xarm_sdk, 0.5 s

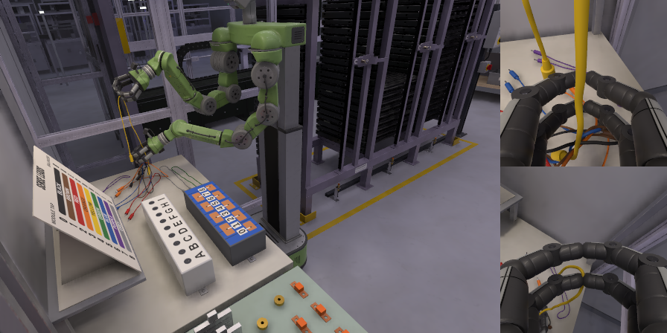R 640 -91 1276, 91 10 -41, 32 -80 51, 0, tips 18 -6 131, 18 5 132, -18 6 132, -18 -8 132. L 639 -110 970, 88 -21 -43, -23 -97 0, 0, tips 18 8 145, 18 -8 145, -18 -8 145, -18 8 145. Base. Camera 758 1263 1586, -41 -77 -49, -86 50 -6
right.set_servo_cartesian([640.5, -90.5, 1275.7, 129.1, -49.1, 64.5])
right.set_gripper_position(0)
right.move_thumb(18.4, -5.6, 131.4)
right.move_index(18.4, 5.0, 131.9)
right.move_middle(-18.4, 5.5, 131.9)
right.move_ring(-18.4, -7.8, 131.8)
left.set_servo_cartesian([639.2, -109.7, 970.2, 179.9, -64.5, -13.3])
left.set_gripper_position(0)
left.move_thumb(18.5, 8.0, 145.4)
left.move_index(18.4, -7.7, 144.9)
left.move_middle(-18.4, -7.7, 145.0)
left.move_ring(-18.4, 7.8, 144.9)
base.move(0.0, 0.0, 0.0)

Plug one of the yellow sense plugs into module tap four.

right.set_servo_cartesian([640.2, -90.4, 1275.7, 129.1, -49.1, 64.5])
right.move_thumb(18.4, 0.5, 126.8)
right.move_index(18.4, -6.5, 125.4)
right.move_middle(-18.4, -5.7, 124.7)
right.move_ring(-18.4, 2.9, 125.5)
left.set_servo_cartesian([638.7, -109.7, 965.4, 179.9, -64.5, -13.3])
left.set_gripper_position(34)
left.move_thumb(18.5, 10.7, 147.1)
left.move_index(18.4, -10.5, 146.8)
left.move_middle(-18.4, -10.6, 146.8)
left.move_ring(-18.4, 10.6, 146.8)
